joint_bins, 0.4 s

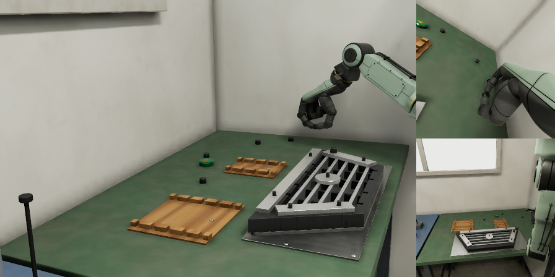R joints 38 9 108 6 -81 -9, 531 -302 61, 0 -1 -100, 89 -47 1, 3, tips 23 39 128, 24 70 131, 8 52 78, -13 49 70. Torso joints 726. Base. Camera 387 1175 417, 31 -92 -25, -95 -31 -4

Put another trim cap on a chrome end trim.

130 101 167 176 98 58 0 128 128 128 128 128 128 128 129 127 128 130 127 128 128 128 128
